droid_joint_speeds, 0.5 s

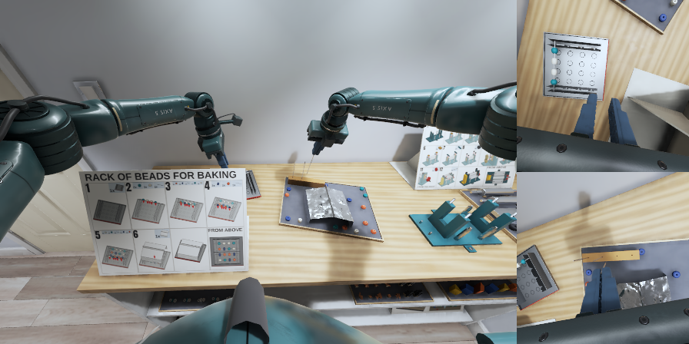R joints 103 30 -120 65 -75 57 37, 653 -231 196, 32 7 -95, -8 -99 -10, 1. L joints 96 16 -109 56 -66 71 -51, 602 88 184, 2 -21 -98, -100 -8 0, 18. Torso joints 485. Base. Camera 114 -3 571, 76 -3 -65, -4 -100 0

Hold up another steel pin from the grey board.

[-0.16, 0.19, 0.33, 0.15, 0.38, -0.15, -0.12, 1.00, 0.00, 0.00, 0.00, 0.00, 0.00, 0.00, 0.00, 0.84, 0.000, 0.000, 0.000, 0.000]
